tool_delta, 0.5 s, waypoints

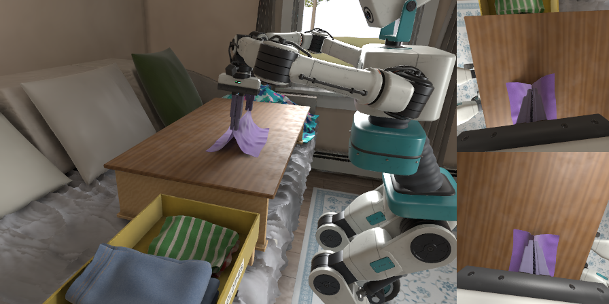R 90 334 1265, -8 100 3, 96 8 -25, 2. L 27 334 1018, -8 100 2, -96 -8 27, 2. Base. Camera 1184, 1 39 92, 100 -2 0

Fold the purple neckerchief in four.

R482477454500500500498 L518532455499500500499 B500500500
